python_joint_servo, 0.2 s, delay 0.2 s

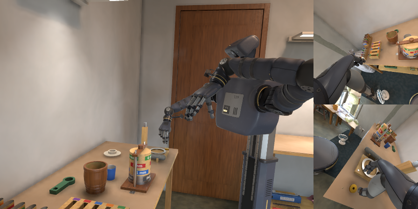R joints 94 125 -124 102 124 -55 -93, 188 -524 79, 1 1 -100, 64 77 1, 52, tips 15 13 124, 24 80 125, 6 80 125, -10 41 66, -21 39 60. L joints 115 50 -88 136 80 -91 85, 401 143 383, 0 0 -100, -100 0 0, 96, tips 15 12 123, 21 -106 124, 4 -106 125, -13 -107 122, -28 -104 102. Torso joints 748. Base. Camera 914 846 528, -42 -90 -12, -91 42 4
right.servo_j([1.638, 2.175, -2.163, 1.779, 2.167, -0.962, -1.631])
right.gripper.move(0.052)
right.move_thumb(0.015, 0.013, 0.124)
right.move_index(0.024, 0.080, 0.125)
right.move_middle(0.006, 0.080, 0.125)
right.move_ring(-0.010, 0.041, 0.066)
right.move_little(-0.021, 0.039, 0.060)
left.servo_j([2.011, 0.877, -1.533, 2.366, 1.403, -1.581, 1.488])
left.gripper.move(0.096)
left.move_thumb(0.015, 0.012, 0.123)
left.move_index(0.021, -0.106, 0.124)
left.move_middle(0.004, -0.106, 0.125)
left.move_ring(-0.013, -0.107, 0.122)
left.move_little(-0.028, -0.104, 0.102)
torso.move(0.748)
base.move(0.000, 0.000, 0.000)

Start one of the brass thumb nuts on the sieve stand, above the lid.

right.servo_j([1.660, 2.165, -2.183, 1.690, 2.187, -1.049, -1.754])
right.move_thumb(0.015, 0.014, 0.124)
right.move_middle(0.006, 0.079, 0.125)
right.move_ring(-0.010, 0.041, 0.065)
